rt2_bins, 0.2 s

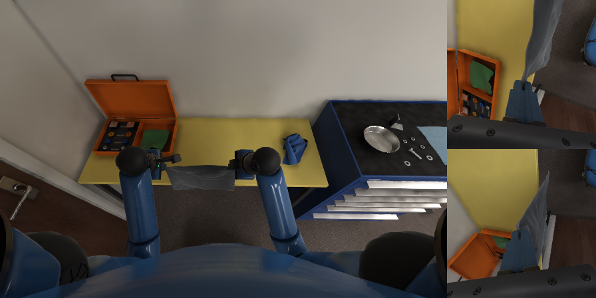R 418 -35 266, 37 34 -86, -92 0 -39, 2. L 417 231 266, 39 0 -92, -92 0 -39, 3. Base. Head 0 57. Camera 100 0 887, 54 0 -84, 0 -100 0

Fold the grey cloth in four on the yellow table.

0 128 128 128 128 128 128 255 128 128 128 128 128 128 240 128 128 128 128 128
